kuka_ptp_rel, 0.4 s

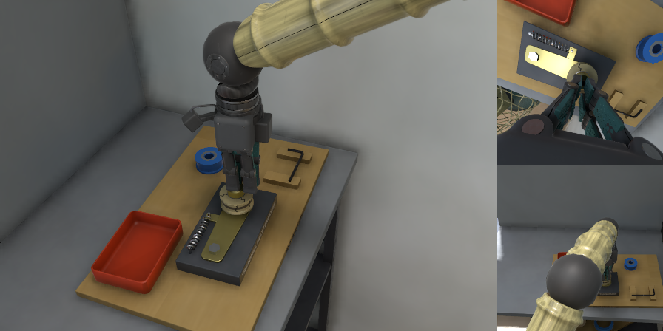R joints 135 -13 35 79 -19 -58 163, 759 204 111, 0 0 -100, 88 -48 0, 8. Torso joints 481. Camera 142 322 660, 75 -16 -64, -24 -97 -5

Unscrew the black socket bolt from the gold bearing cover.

PTP_REL {A1 -2.11, A2 2.40, A3 3.43, A4 -0.47, A5 -5.54, A6 -1.43, A7 -14.05}
GRIP(0.3)
